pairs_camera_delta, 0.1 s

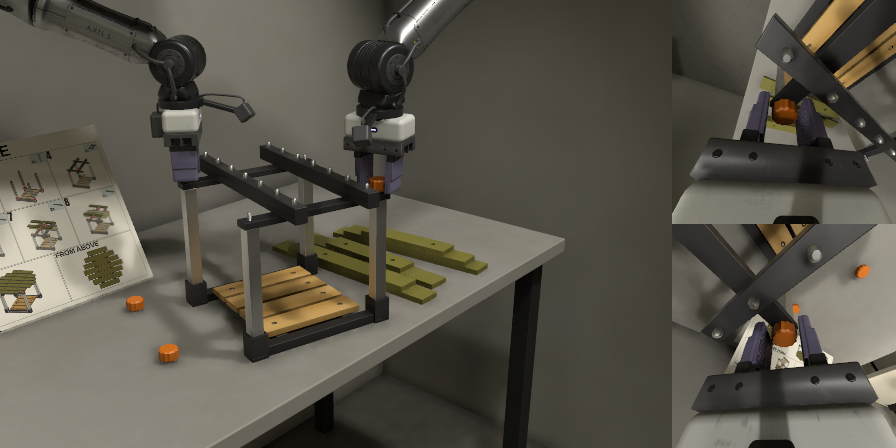R -240 -87 1232, 1 94 35, 10 34 -93, 35. L 65 -65 1170, 1 94 34, -88 -16 44, 35. Base. Camera 1317, -1 -94 -35

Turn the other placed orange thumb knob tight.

R: position x=+1 y=+0 z=-1 rotation rx=-0.1 ry=-13.6 rz=-5.0 | L: position x=+0 y=+0 z=+0 rotation rx=-0.1 ry=-13.1 rz=-4.8 grip=+7 | base forward=+0 left=+0 turn_left=+0.0
